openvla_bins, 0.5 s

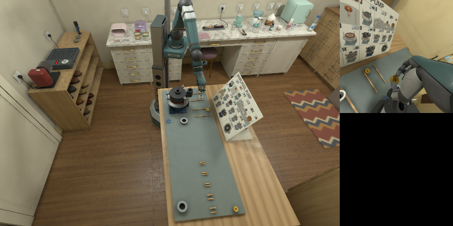R 212 -167 1203, -7 65 76, 34 73 -59, 11, tips 18 28 107, 18 64 108, 6 45 64. Base. Camera 1921, 0 -63 -78

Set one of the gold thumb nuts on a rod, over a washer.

49 112 107 128 148 155 0 127 127 129 127 129 128 128 128 129 128 128 128
